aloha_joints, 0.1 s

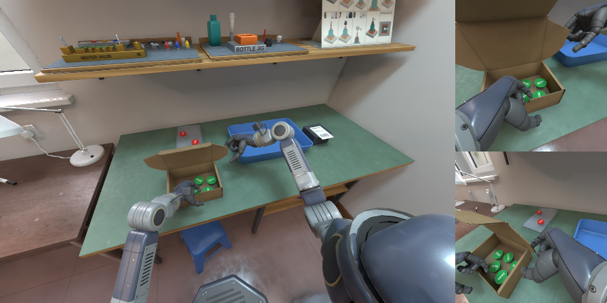R joints 44 44 -42 83 74 -78 10, 550 -154 158, -17 69 -71, 97 24 1, 30, tips 15 17 124, 15 80 126, 7 43 75, -10 41 66, -22 39 60. L joints -1 5 -19 113 14 -70 33, 442 -5 75, 1 -56 -83, -100 0 -2, 29, tips 15 -17 124, 15 -77 125, 6 -44 74, -10 -40 66, -21 -39 59. Torso joints 557. Base. Head -16 44. Camera 111 -25 622, 69 -20 -69, -28 -96 0
[-0.019, 0.087, -0.333, 1.981, 0.248, -1.224, 0.582, 0.30, 0.015, -0.017, 0.124, 0.015, -0.077, 0.125, 0.006, -0.044, 0.074, -0.010, -0.040, 0.066, -0.021, -0.039, 0.059, 0.765, 0.766, -0.725, 1.449, 1.287, -1.369, 0.179, 0.31, 0.015, 0.017, 0.124, 0.015, 0.080, 0.126, 0.007, 0.043, 0.075, -0.010, 0.041, 0.066, -0.022, 0.039, 0.060, 0.557, 0.000, 0.000, 0.000, -0.282, 0.767]

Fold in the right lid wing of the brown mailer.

[-0.013, 0.076, -0.328, 1.964, 0.272, -1.208, 0.575, 0.30, 0.015, -0.017, 0.124, 0.015, -0.078, 0.125, 0.006, -0.044, 0.074, -0.010, -0.040, 0.066, -0.022, -0.040, 0.060, 0.819, 0.639, -0.780, 1.659, 1.136, -1.325, 0.355, 0.29, 0.015, 0.017, 0.124, 0.015, 0.076, 0.125, 0.007, 0.043, 0.075, -0.010, 0.041, 0.066, -0.021, 0.039, 0.060, 0.557, 0.000, 0.000, 0.000, -0.282, 0.767]
